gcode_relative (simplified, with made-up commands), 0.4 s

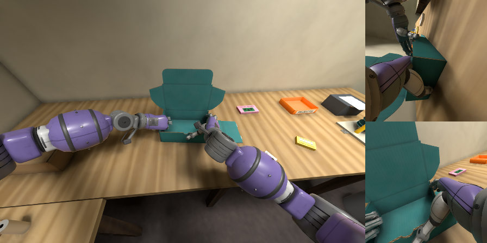R 533 -72 58, 51 50 -70, 75 -66 8, 96, tips 14 -34 110, 21 122 114, 4 123 114, -12 124 111. L 570 87 23, 65 -14 -74, 10 99 -10, 5, tips 17 -30 124, 21 -50 125, 4 -52 124, -13 -51 122. Base. Head 0 46. Camera 159 -2 475, 70 0 -72, 0 -100 0

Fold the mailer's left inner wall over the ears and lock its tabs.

T1 G91 G1 X0.5 Y0.3 Z-0.2
T1 M100 (thumb) 0.8 3.1 2.0
T1 M100 (index) 0.0 0.8 -0.9
T2 G91 G1 X1.1 Y4.8 Z9.3 A2.9 B-0.1 C1.0 S0.0
T2 M100 (thumb) 2.6 -16.1 -8.5
T2 M100 (index) -1.9 10.0 -5.0
T2 M100 (middle) 0.7 6.2 -2.4
T2 M100 (ring) 0.0 2.0 -1.0
